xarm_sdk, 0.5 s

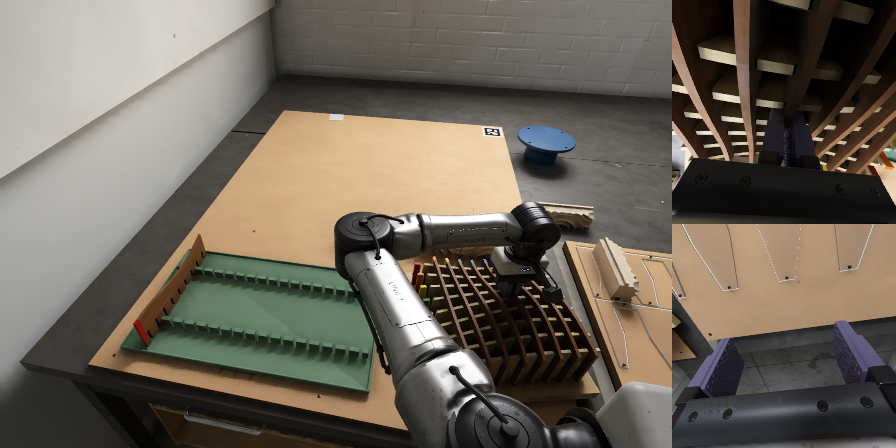R 379 -360 220, 0 0 -100, 0 -100 0, 94. L 484 107 112, 0 0 -100, -25 97 0, 6. Camera -130 357 756, 75 16 -64, 20 -98 -1
right.set_servo_cartesian([379.0, -359.7, 220.1, 180.0, 0.0, 0.0])
right.set_gripper_position(850)
left.set_servo_cartesian([483.8, 106.8, 112.0, 179.9, 0.0, -165.4])
left.set_gripper_position(52)

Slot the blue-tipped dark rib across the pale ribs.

right.set_servo_cartesian([378.8, -359.9, 220.1, 180.0, 0.0, 0.0])
left.set_servo_cartesian([483.9, 106.6, 112.2, 179.9, 0.0, -165.4])
left.set_gripper_position(188)
